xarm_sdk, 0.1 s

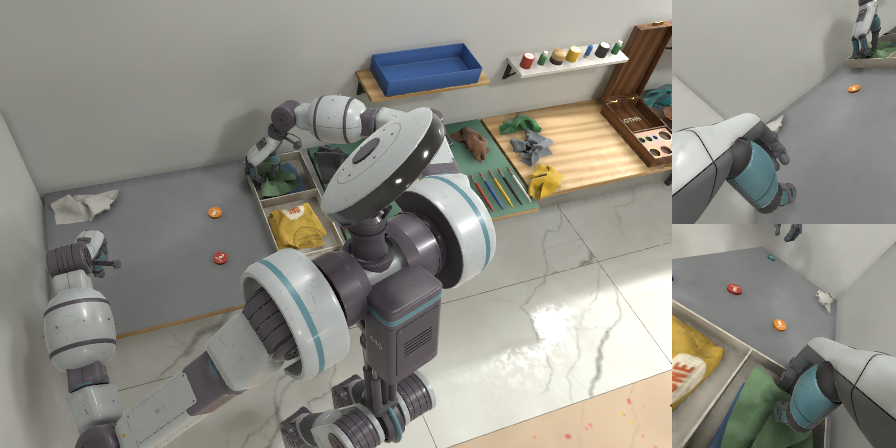R 762 -203 56, -5 -19 -98, 28 94 -20, 16, tips 22 42 152, 30 75 153, 6 82 153. L 642 404 141, 7 -3 -100, -92 39 -8, 31, tips 21 -33 153, 30 -84 154, 6 -84 154. Base. Camera -381 511 1531, 45 -42 -78, -58 -81 10
right.set_servo_cartesian([761.8, -203.1, 56.0, -168.5, 0.2, 163.5])
right.set_gripper_position(116)
right.move_thumb(21.6, 41.9, 151.5)
right.move_index(29.7, 75.2, 153.4)
right.move_middle(6.1, 81.9, 153.4)
left.set_servo_cartesian([641.7, 404.0, 141.3, -175.6, -0.2, -113.2])
left.set_gripper_position(219)
left.move_thumb(21.4, -32.5, 153.0)
left.move_index(29.7, -83.8, 154.1)
left.move_middle(5.8, -83.5, 154.0)
base.move(0.0, 0.0, 0.0)

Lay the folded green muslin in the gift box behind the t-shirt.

right.set_servo_cartesian([762.8, -201.5, 71.0, -168.4, 0.2, 163.5])
right.set_gripper_position(172)
right.move_thumb(21.6, 35.4, 153.2)
right.move_index(29.7, 80.6, 154.9)
right.move_middle(5.8, 79.7, 154.9)
left.set_servo_cartesian([641.5, 404.1, 141.5, -175.6, -0.2, -113.2])
left.move_thumb(21.3, -31.9, 153.2)
left.move_index(29.6, -84.0, 154.1)
left.move_middle(6.1, -83.4, 154.2)
base.move(-0.1, 0.1, 0.0)
